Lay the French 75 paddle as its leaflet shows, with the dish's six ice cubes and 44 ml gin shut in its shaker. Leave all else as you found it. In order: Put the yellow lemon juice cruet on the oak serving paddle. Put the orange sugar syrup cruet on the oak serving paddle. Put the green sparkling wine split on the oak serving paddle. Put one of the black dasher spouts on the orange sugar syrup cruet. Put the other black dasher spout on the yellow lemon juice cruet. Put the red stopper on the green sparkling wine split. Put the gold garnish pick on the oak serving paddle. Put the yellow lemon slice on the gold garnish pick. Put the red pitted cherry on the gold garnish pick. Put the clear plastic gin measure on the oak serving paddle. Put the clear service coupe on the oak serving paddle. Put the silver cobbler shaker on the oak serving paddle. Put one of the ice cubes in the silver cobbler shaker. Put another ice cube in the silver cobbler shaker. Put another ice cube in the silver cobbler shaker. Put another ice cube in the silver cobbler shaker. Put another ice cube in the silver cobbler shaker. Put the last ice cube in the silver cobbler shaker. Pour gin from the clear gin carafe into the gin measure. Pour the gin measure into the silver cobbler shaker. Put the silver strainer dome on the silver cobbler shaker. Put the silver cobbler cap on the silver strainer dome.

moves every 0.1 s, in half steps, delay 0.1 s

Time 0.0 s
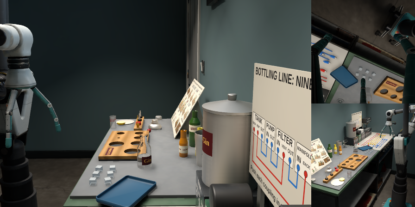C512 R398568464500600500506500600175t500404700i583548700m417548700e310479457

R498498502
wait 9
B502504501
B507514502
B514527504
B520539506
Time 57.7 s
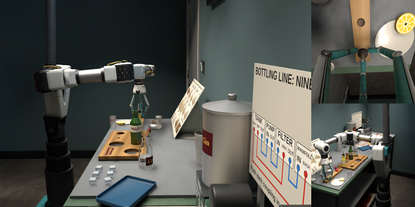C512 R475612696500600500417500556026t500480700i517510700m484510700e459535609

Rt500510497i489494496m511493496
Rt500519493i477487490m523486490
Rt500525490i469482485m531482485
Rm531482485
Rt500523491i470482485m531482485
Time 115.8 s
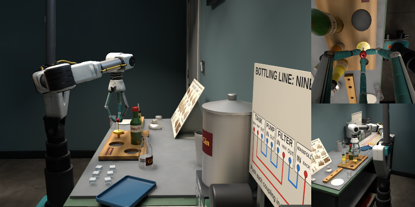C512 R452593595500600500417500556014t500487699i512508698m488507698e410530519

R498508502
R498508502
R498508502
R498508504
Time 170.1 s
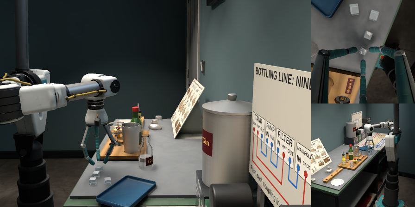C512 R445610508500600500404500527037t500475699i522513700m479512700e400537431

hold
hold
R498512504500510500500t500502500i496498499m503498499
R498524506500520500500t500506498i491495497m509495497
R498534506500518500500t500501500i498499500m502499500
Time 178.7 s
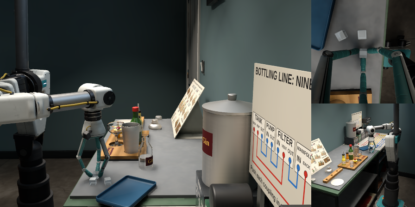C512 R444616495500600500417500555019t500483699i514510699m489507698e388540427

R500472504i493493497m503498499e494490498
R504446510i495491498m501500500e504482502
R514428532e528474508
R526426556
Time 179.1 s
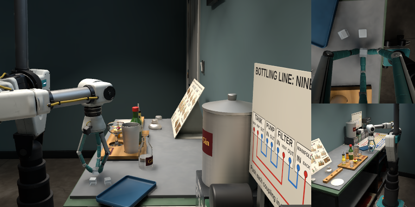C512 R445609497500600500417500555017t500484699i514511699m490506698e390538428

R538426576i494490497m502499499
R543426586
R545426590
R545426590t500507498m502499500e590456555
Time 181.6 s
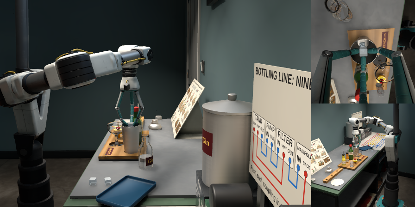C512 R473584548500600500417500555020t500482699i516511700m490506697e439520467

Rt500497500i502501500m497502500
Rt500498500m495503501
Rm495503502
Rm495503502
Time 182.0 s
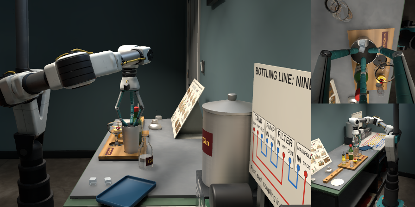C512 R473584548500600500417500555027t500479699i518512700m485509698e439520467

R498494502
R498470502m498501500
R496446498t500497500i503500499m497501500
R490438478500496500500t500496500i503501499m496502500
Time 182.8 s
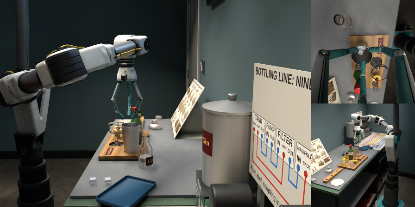C512 R470575536500600500414500551037t500475699i522513700m478513699e431518457

R469546388500484500500e419542412
R471558392498484500500e417544417
R471560394498484502500e416542425
R473562396498484502500
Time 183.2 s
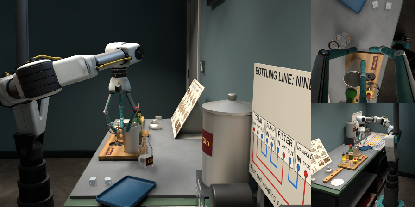C512 R465584515500600500409500542037t500475699i522513700m478513699e417526442

R473562396500484500500
R471564394500484500500
R471562394498484500500
R473562400498486500500
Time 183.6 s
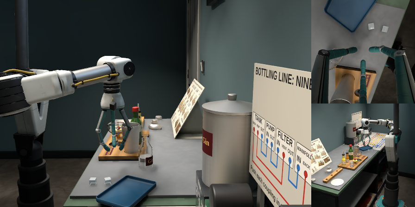C512 R460596496500600501405500532037t500475699i522513700m478513699e400534431

R477560412498488500500
R482560438498490500500
R488554466
R494538488
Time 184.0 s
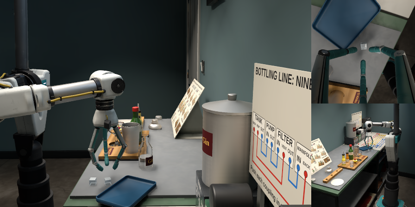C512 R456607483500600500403500526037t500475699i522513700m478513699e388539427

hold
R498502502
hold
hold
R500504504500488500500t500502499i497498499m503498499
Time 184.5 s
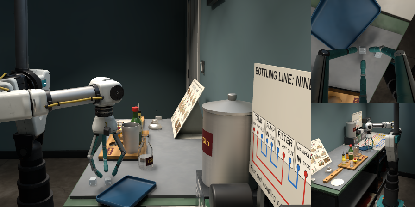C512 R456610482500600500403500526037t500475699i522513700m478513699e388539427

R500510502500476500500t500506499i491495498m508495498
R500516502502468500500t500501500i498499500m502499500
R500518502502470500500t500505500i494497499m505497499
R498524502500478498500t500498501i504503501m496502501
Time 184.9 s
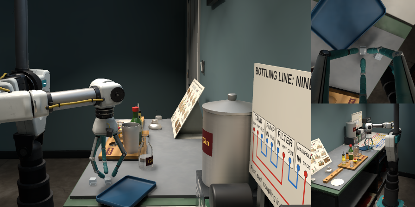C512 R457612482500600500401499512028t500478699i517510699m483510698e388540427

R498526502i504502501
R498520502
R498508502500500500500
hold
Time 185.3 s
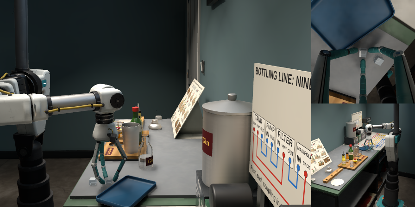C512 R457616482500600500400500505033t500477699i520511700m480511699e388541427

Rt500503500i497499500m501499501
Rt500505500i495498500m506497501
Rt500505500i495497500m504498500
Rt500505500i496497500m505497500
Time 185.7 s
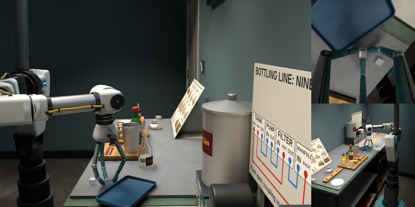C512 R457616482500600500400500505026t500481699i517510700m483509700e388541427

Rt500501500i499499500m502499500
Rt500505498i494496497m507496498
Rt500508497i488493496m511494496
Rt500509497i489492496
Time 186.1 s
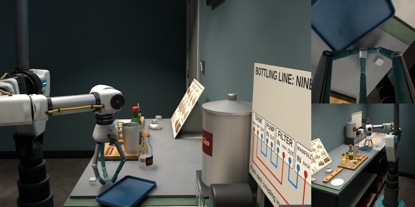C512 R457616482500600500400500505019t500483699i515510699m488507699e388541427

R498494504t500509497i490491496
R500470506t500506498i495491497m499500500e500490500
R502444514e506484502
R508426542i496490497e528476508
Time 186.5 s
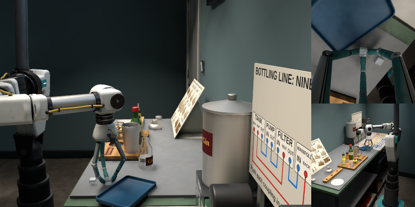C512 R457614483500600500400500505016t500483699i513510699m491505698e388539427

R514424572i496490498m501500500
R519428596i495491498m503498499
R523430606
R523430610
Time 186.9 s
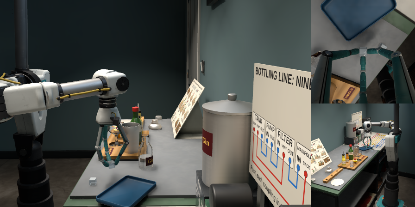C512 R460601495500600500400500505016t500483699i514509699m492504697e401534432

R523428612t500507498m502499499
R523428612i493491496e588458559
R523430610e582454562
R521430610e578454568
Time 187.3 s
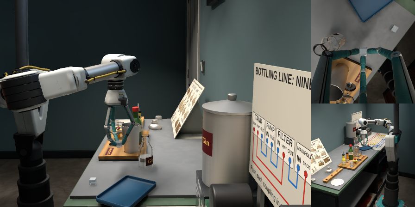C512 R464589515500600500400500505016t500483699i514509699m492504697e419527443

R521434610e574456574
R523446610
R523464608
R519488598
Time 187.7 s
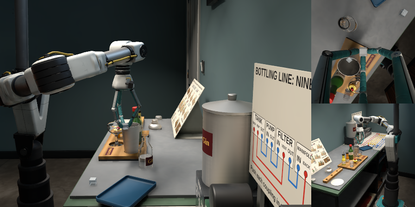C512 R469578534500600500400500505016t500483699i514509699m492504697e432519458

R517510586
R510532558
R506542532
R500532512
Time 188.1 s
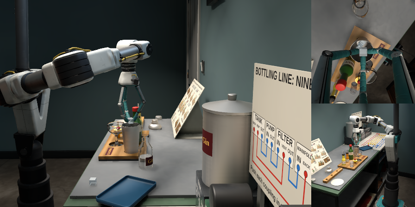C512 R472581548500600500400500505016t500483699i514509699m492504697e439520467

R498514504i493490497
hold
hold
hold
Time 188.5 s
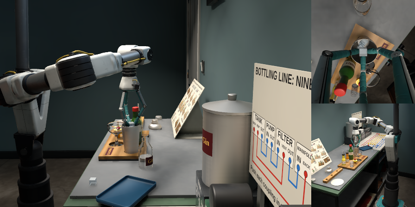C512 R472584548500600500400500505016t500483699i515509699m492504697e440521467

Rt500504499i496495499m501500500
Rt500501500i499500500m500500501
Rt500499500i501500500m499500500
Rt500498500i501500500m498501500
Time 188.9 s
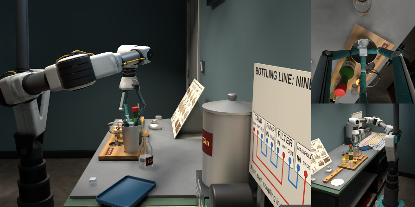C512 R472584548500600500400500505017t500483699i515510700m492505698e440521467

Rt500497500i502500500
Rt500497500i502501500m497502500
hold
Rm494504501
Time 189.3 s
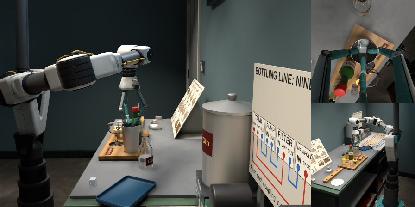C512 R472584548500600500400500505023t500479699i518511700m489506698e440521467

R498484502m493504501
R498456502i501500500m494503502
R492438488t500497500i503501500m494503501
R480440464
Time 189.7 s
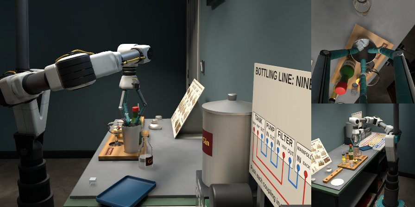C512 R472580548500600500400500505030t500478699i519511700m482510699e439518467

R468464430500498500500m497502500
R457492404e432510418
R451518390
R449538388500498500500
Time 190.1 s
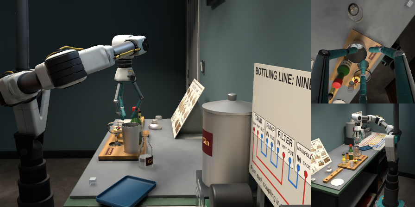C512 R467575535500600500400500505036t500476699i521512700m479512699e428519454

R451552390
R453560394498496502500
R453562396
R453562396
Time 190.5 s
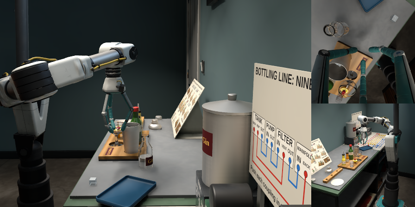C512 R458584515500600501400500503036t500476699i521512700m479512699e412528438

R453562394498498500500
R453562394
R455562398500496500500
R455562404
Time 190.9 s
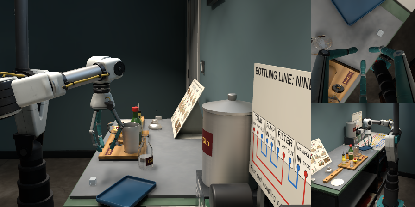C512 R450596496500600500400500502036t500476699i521512700m479512699e390537428

R462560422
R476560450498498500500
R488548478
R496528494
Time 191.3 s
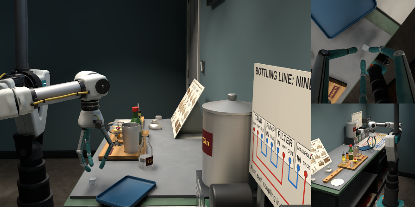C512 R444607482500600501400500500036t500476699i521512700m479512699e377541425

hold
hold
hold
R500510504500498500500t500499500i499499499
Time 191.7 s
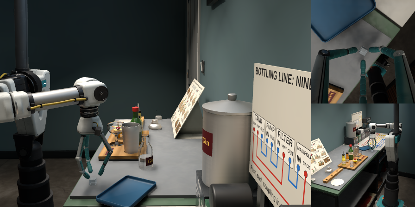C512 R444610482500600500400500500036t500476699i521512700m479512699e377541425

R502524506500496500500t500504499i493496498m506497498
R502534506500496500500t500501500i499500500m501499500
R502532504t500502499i497498499m504498499
R500522502t500499501i503502501m498501501
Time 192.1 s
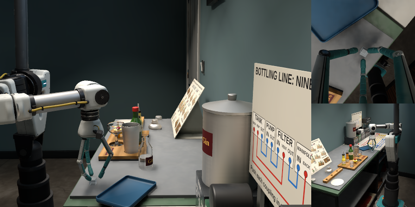C512 R445614482500600500400500498030t500477699i518510699m481511699e378542425

hold
hold
Rt500502500i498499500m502499500
Rt500505500i496498500m504498500
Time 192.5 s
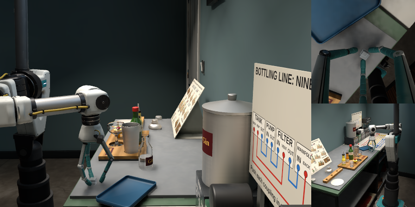C512 R445617482500600500400500498032t500477699i519511699m481511699e378542425

Rt500505500i496498500
Rt500505500i496498500m503498500
Rt500505500i496497500m504498500
Rt500501499i498498499m502499499
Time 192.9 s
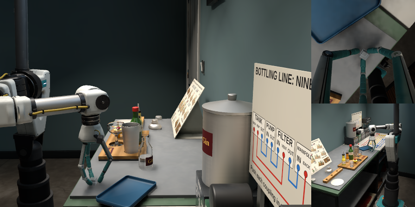C512 R445617482500600500400500498022t500484699i516509700m484509700e378542425

Rt500504498i493496497m507496497
Rt500506498i489495496m511494496
Rt500506498
Ri489496497
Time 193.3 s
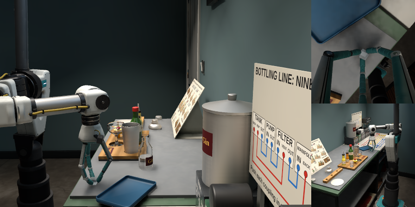C512 R445617482500600500400500498016t500489698i515506699m485506698e378542425

R498492504t500502499i488496496m511498497
R500468506t500501500
R504442516i488497496m512499497e510484500
R516426542
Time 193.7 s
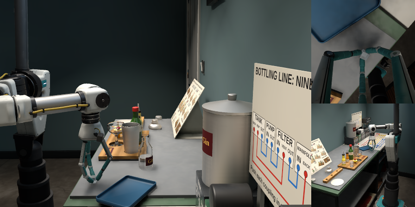C512 R445612483500600500400500498016t500489697i515506699m485506698e379541425

R528426572
R537430596
R543430606e612462539
R543430610i488498496
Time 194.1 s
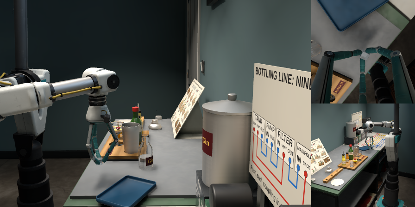C512 R451600498500600500400500498016t500489697i515506699m485506699e396535430

R543430610m512499496
R543432610
R543432610
R543432610
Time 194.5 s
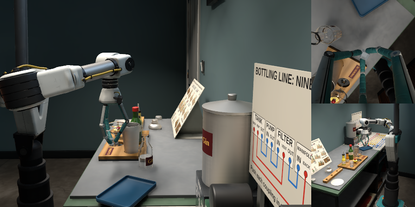C512 R460588517500600500400500498016t500489697i515506699m485507698e416528441

R543432610i488499497m513499497
R543444608e575456582
R541462604m512499497e568462582
R537486596i487499496
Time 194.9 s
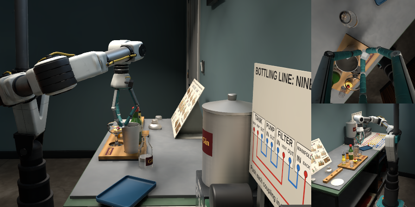C512 R468578536499600500400499498016t500489697i515506699m485508699e432520457

R531508584t500499500m513498496
R522530558t500502499i490496497m510495497
R512542534
R502534512
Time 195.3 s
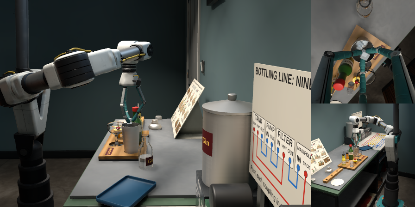C512 R473582548499600500400499498016t500489697i515506699m485506699e439520467

R498516504i489497497m510497497
Rm510498497
hold
hold
Rt500501500i495499499m505499499
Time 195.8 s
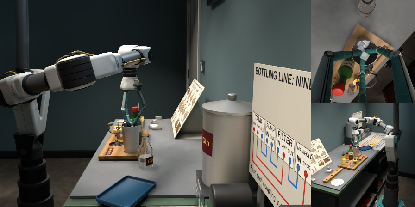C512 R473584548500600500400500498016t500489697i515506699m485506699e440521466

Rt500499500i499500500m500499500
Ri501500500m499500500
Rt500498500i501501500m499501500
Rt500498500i502501500m499502500
Rt500497500i502502500m498502500
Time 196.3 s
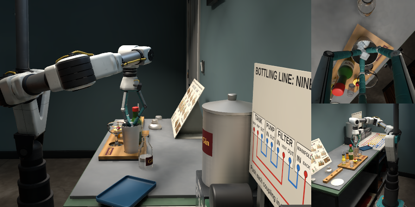C512 R473584548500600500400500498020t500487697i517506699m483507699e440521466

Rt500492501i504504500m495504500
Rt500491502i503504500m497503500
Ri502503500m498503500
Rt500496501i501502500
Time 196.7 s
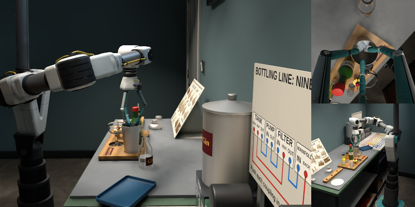C512 R473584548500600500400500498032t500478699i520511699m479511699e440521466

R498484502
R498458502
R502440496496504498500
R510436484490512496500
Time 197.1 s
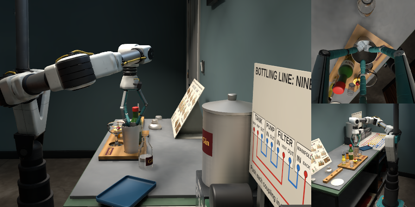C512 R473580548500600500400500498035t500476699i521512699m479512699e439519467

R516450468482522496500t500494500i505503500m495503500
R524470458478530496500t500488500i510506500m490506500
R526486452476532494500t500484500i514508500m486508500e494464512
R528494450474534494500t500485500i513508500m487508500e492458514
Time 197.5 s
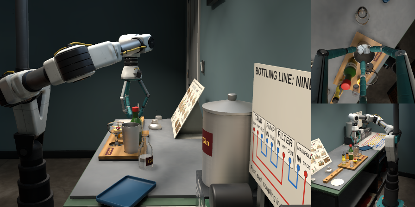C512 R477572541502600490401503511053t500467699i528516700m472516699e439513469

R528496450474534492500e490450518
R530498450474534492500e490448522
R530498450474534492500e492450526
R530498448474534494500e494454530
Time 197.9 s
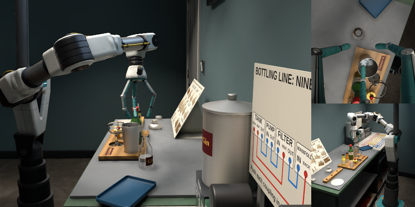C512 R482572531502597474405510531077t500455699i539522699m461522699e437503473

R528506450474532494500e500468530
R528520452476530494500e510488528
R522536462480524494500
R512548478488516496500
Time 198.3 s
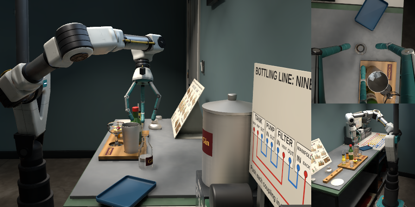C512 R488574521498592460414519547077t500455699i539523699m461522699e438499478

R504544490494508498500
R500526498
R498508502
hold
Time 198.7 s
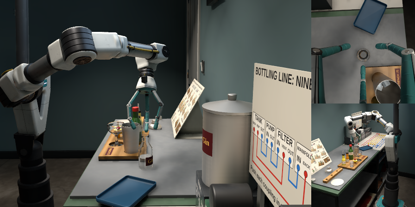C512 R489581518497590456417522551077t500455699i539523699m461522699e439502478

hold
hold
R498516502t500505500i496498500m504498500
R498536502t500508499i490494499m510494499
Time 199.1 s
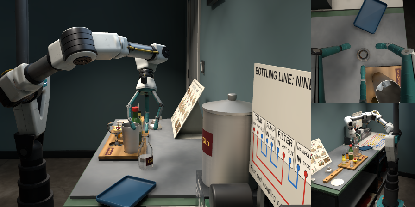C512 R489582518497590457417522551075t500456699i538522699m462522699e440502478

R498550502t500501500i499499500m501499500
R498552502t500505499i494496499m506497499
R498550504t500499501i503502501m497502501
R496550504
